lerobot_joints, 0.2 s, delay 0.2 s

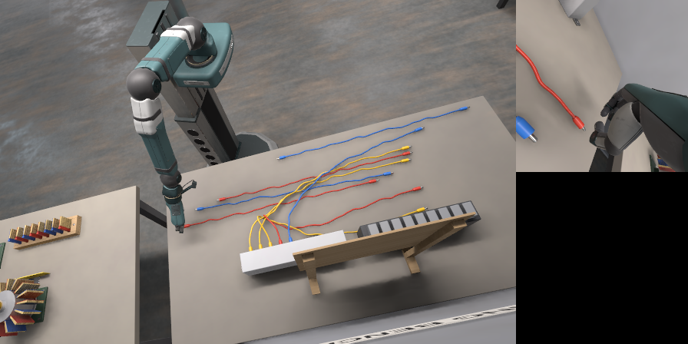R joints 92 68 90 -19 -31, 34 -624 879, -32 -13 -94, 38 -92 0, 6, tips 18 32 106, 18 62 107, 6 44 74. Torso joints 817. Base. Camera 636 -839 2004, -25 39 -89, 96 21 -18
{"j1.pos": 91.9, "j2.pos": 67.8, "j3.pos": 89.8, "j4.pos": -18.9, "j5.pos": -31.1, "grip.pos": 6, "thumb_x.pos": 17.8, "thumb_y.pos": 32.2, "thumb_z.pos": 106.2, "index_x.pos": 17.9, "index_y.pos": 61.8, "index_z.pos": 107.5, "middle_x.pos": 6.5, "middle_y.pos": 43.7, "middle_z.pos": 74.4, "t1.pos": 817.2, "forward.pos": 0.0, "left.pos": 0.0, "turn_left.pos": 0.0}

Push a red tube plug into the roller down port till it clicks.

{"j1.pos": 90.4, "j2.pos": 72.8, "j3.pos": 87.6, "j4.pos": -21.0, "j5.pos": -29.3, "grip.pos": 5, "thumb_x.pos": 17.7, "thumb_y.pos": 32.4, "thumb_z.pos": 106.2, "index_x.pos": 18.3, "index_y.pos": 62.3, "index_z.pos": 107.2, "middle_x.pos": 6.4, "middle_y.pos": 43.8, "middle_z.pos": 74.1, "t1.pos": 817.2, "forward.pos": 0.0, "left.pos": 0.0, "turn_left.pos": 0.0}
